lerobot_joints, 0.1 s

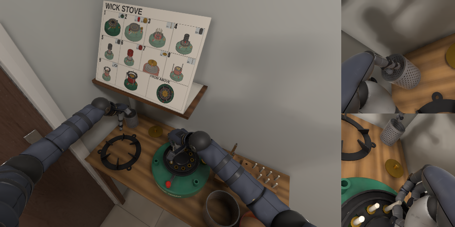R joints 31 10 -53 89 23 -59 11, 522 69 139, 7 7 -100, 73 68 10, 0, tips 17 35 107, 19 54 108, 7 43 69, -10 41 61, -21 40 55. L joints 37 40 -39 72 42 -50 16, 644 347 132, 0 0 -100, -100 4 0, 94, tips 15 8 124, 24 -102 126, 6 -102 126, -10 -40 66, -22 -39 60. Torso joints 828. Base. Camera 129 14 770, 68 12 -72, 18 -98 0
{"right_j1.pos": 30.9, "right_j2.pos": 9.9, "right_j3.pos": -52.7, "right_j4.pos": 89.3, "right_j5.pos": 23.0, "right_j6.pos": -58.6, "right_j7.pos": 11.3, "right_grip.pos": 0, "right_thumb_x.pos": 17.4, "right_thumb_y.pos": 35.4, "right_thumb_z.pos": 106.6, "right_index_x.pos": 18.8, "right_index_y.pos": 54.4, "right_index_z.pos": 107.8, "right_middle_x.pos": 6.7, "right_middle_y.pos": 43.3, "right_middle_z.pos": 68.7, "right_ring_x.pos": -9.9, "right_ring_y.pos": 41.3, "right_ring_z.pos": 61.0, "right_little_x.pos": -21.4, "right_little_y.pos": 40.2, "right_little_z.pos": 55.2, "left_j1.pos": 36.5, "left_j2.pos": 40.4, "left_j3.pos": -38.9, "left_j4.pos": 71.7, "left_j5.pos": 41.8, "left_j6.pos": -50.4, "left_j7.pos": 16.0, "left_grip.pos": 98, "left_thumb_x.pos": 15.2, "left_thumb_y.pos": 7.8, "left_thumb_z.pos": 124.3, "left_index_x.pos": 24.1, "left_index_y.pos": -101.5, "left_index_z.pos": 125.7, "left_middle_x.pos": 5.9, "left_middle_y.pos": -101.5, "left_middle_z.pos": 125.5, "left_ring_x.pos": -9.9, "left_ring_y.pos": -40.0, "left_ring_z.pos": 66.1, "left_little_x.pos": -21.5, "left_little_y.pos": -39.0, "left_little_z.pos": 59.7, "t1.pos": 827.8, "forward.pos": 0.0, "left.pos": 0.0, "turn_left.pos": 0.0}

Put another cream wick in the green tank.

{"right_j1.pos": 29.9, "right_j2.pos": 9.6, "right_j3.pos": -53.1, "right_j4.pos": 87.1, "right_j5.pos": 22.4, "right_j6.pos": -55.8, "right_j7.pos": 10.7, "right_grip.pos": 0, "right_thumb_x.pos": 18.2, "right_thumb_y.pos": 37.5, "right_thumb_z.pos": 106.2, "right_index_x.pos": 18.8, "right_index_y.pos": 52.4, "right_index_z.pos": 106.8, "right_middle_x.pos": 6.7, "right_middle_y.pos": 43.3, "right_middle_z.pos": 69.2, "right_ring_x.pos": -10.0, "right_ring_y.pos": 41.0, "right_ring_z.pos": 61.2, "right_little_x.pos": -20.7, "right_little_y.pos": 40.2, "right_little_z.pos": 55.5, "left_j1.pos": 36.5, "left_j2.pos": 40.4, "left_j3.pos": -38.9, "left_j4.pos": 71.8, "left_j5.pos": 41.8, "left_j6.pos": -50.4, "left_j7.pos": 16.0, "left_grip.pos": 98, "left_thumb_x.pos": 15.3, "left_thumb_y.pos": 7.9, "left_thumb_z.pos": 124.8, "left_index_x.pos": 23.7, "left_index_y.pos": -101.0, "left_index_z.pos": 125.5, "left_middle_x.pos": 5.9, "left_middle_y.pos": -102.2, "left_middle_z.pos": 125.4, "left_ring_x.pos": -10.7, "left_ring_y.pos": -40.1, "left_ring_z.pos": 66.2, "left_little_x.pos": -21.3, "left_little_y.pos": -39.1, "left_little_z.pos": 59.7, "t1.pos": 827.9, "forward.pos": -0.1, "left.pos": 0.0, "turn_left.pos": 0.0}
